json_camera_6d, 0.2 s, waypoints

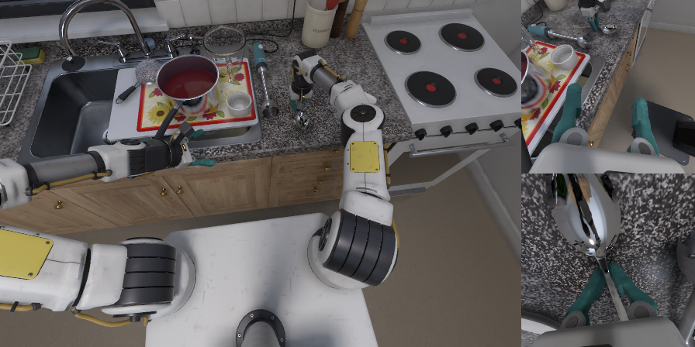R 138 -249 927, 0 45 90, -99 13 -6, 0. L -150 -67 666, 62 -18 76, 36 93 -7, 72. Camera 733, 0 -45 -89
{"right": {"position": [0.138, -0.249, 0.927], "rotation": [0.146, 0.886, -0.441, -0.989, 0.132, -0.064], "gripper": 0.000}, "left": {"position": [-0.150, -0.067, 0.666], "rotation": [0.696, -0.321, -0.643, 0.361, 0.930, -0.073], "gripper": 0.072}}

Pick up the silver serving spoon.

{"right": {"position": [0.138, -0.249, 0.925], "rotation": [0.146, 0.886, -0.440, -0.989, 0.132, -0.064], "gripper": 0.000}, "left": {"position": [-0.150, -0.068, 0.667], "rotation": [0.696, -0.320, -0.643, 0.361, 0.930, -0.072], "gripper": 0.072}}
